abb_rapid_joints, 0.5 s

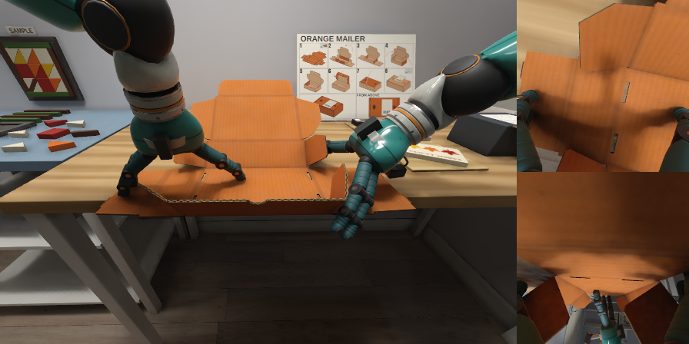R joints 96 67 -108 102 -28 23 -3, 465 -102 803, 4 72 -70, -99 -4 -9, 126, tips 0 -102 126, 12 102 129, -12 101 130. L joints 106 52 -104 115 -114 65 14, 467 129 803, 27 7 -96, 18 -98 -2, 126, tips 0 98 130, 12 -90 136, -12 -96 132. Torso joints 440. Base. Head 0 32. Camera 192 0 1000, 85 0 -53, 0 -100 0
T_ROB_R: MoveAbsJ [96.3,66.6,-108.5,102.4,-28.1,22.7,-3.5], vmax, fine, tool0;
T_ROB_R: g_MoveTo 126.1;
T_ROB_R: Set_thumb [0.0,-101.5,125.7];
T_ROB_R: Set_index [11.5,101.9,128.8];
T_ROB_R: Set_middle [-11.5,100.7,129.7];
T_ROB_L: MoveAbsJ [106.1,52.3,-103.9,115.0,-113.6,64.9,13.9], vmax, fine, tool0;
T_ROB_L: g_MoveTo 126.1;
T_ROB_L: Set_thumb [0.0,97.7,129.8];
T_ROB_L: Set_index [11.5,-90.1,136.3];
T_ROB_L: Set_middle [-11.5,-96.0,132.4];
Set_torso [439.6];
Set_base [0.0,0.0,0.0];
Set_head [0.0,31.9];

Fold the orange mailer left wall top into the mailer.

T_ROB_R: MoveAbsJ [97.2,65.8,-108.9,102.4,-28.2,22.1,-2.5], vmax, fine, tool0;
T_ROB_R: Set_thumb [0.0,-99.7,127.5];
T_ROB_R: Set_index [11.5,99.7,130.0];
T_ROB_R: Set_middle [-11.5,98.9,130.5];
T_ROB_L: MoveAbsJ [105.1,51.2,-104.7,113.8,-114.6,64.8,14.5], vmax, fine, tool0;
T_ROB_L: Set_thumb [0.0,93.7,132.8];
T_ROB_L: Set_index [11.5,-93.1,134.3];
T_ROB_L: Set_middle [-11.5,-92.5,134.9];
Set_torso [438.5];
Set_base [0.0,-0.1,0.0];
